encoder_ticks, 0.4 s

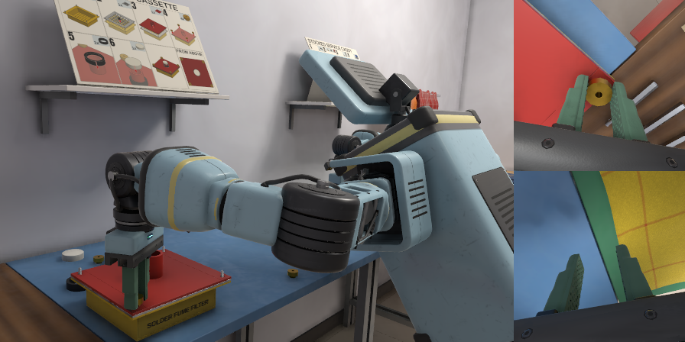R joints 132 51 -87 130 -80 94 -96, 397 -199 91, 0 -1 -100, -9 -100 1, 35. L joints 110 112 -71 105 96 -95 -156, 291 633 91, 0 0 -100, -51 86 0, 25. Torso joints 304. Base. Camera -293 997 410, 66 -74 -15, -74 -67 4
3552,2630,1054,3523,1140,3120,954,35,3305,3318,1237,3237,3145,969,279,25,304,0,0,2048

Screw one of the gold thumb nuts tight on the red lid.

3552,2630,1054,3522,1140,3120,954,35,3304,3318,1237,3237,3145,969,279,39,304,0,0,2048
